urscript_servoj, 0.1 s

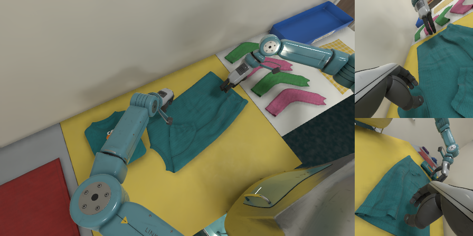R joints 72 40 -71 81 101 -64 -63, 531 -154 67, 7 2 -100, -3 100 2, 30, tips 15 25 124, 21 69 125, 4 71 125. L joints 90 38 -100 82 92 -37 -11, 586 142 67, 0 0 -100, -61 79 0, 29, tips 15 -26 124, 21 -69 125, 4 -71 125. Torso joints 269. Base. Camera 281 262 722, 33 -19 -92, -48 -88 0
servoj([1.2526, 0.6958, -1.2385, 1.4175, 1.7590, -1.1109, -1.1015]) # right
rq_move(176) # right
set_thumb([0.015, 0.025, 0.124]) # right
set_index([0.021, 0.069, 0.125]) # right
set_middle([0.004, 0.071, 0.125]) # right
servoj([1.5702, 0.6679, -1.7443, 1.4393, 1.6005, -0.6436, -0.1968]) # left
rq_move(178) # left
set_thumb([0.015, -0.026, 0.124]) # left
set_index([0.021, -0.069, 0.125]) # left
set_middle([0.004, -0.071, 0.125]) # left
set_torso([0.269])
set_base([0.000, 0.000, 0.0000])

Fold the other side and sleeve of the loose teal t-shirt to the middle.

servoj([1.2618, 0.6366, -1.2234, 1.3175, 1.7513, -1.1021, -1.1921]) # right
rq_move(170) # right
set_thumb([0.015, 0.023, 0.125]) # right
set_index([0.021, 0.070, 0.126]) # right
set_middle([0.004, 0.070, 0.126]) # right
servoj([1.5901, 0.6470, -1.7812, 1.3989, 1.5571, -0.6147, -0.0798]) # left
rq_move(172) # left
set_thumb([0.015, -0.023, 0.125]) # left
set_index([0.021, -0.070, 0.126]) # left
set_middle([0.004, -0.070, 0.125]) # left
set_base([0.000, 0.000, -0.0001])
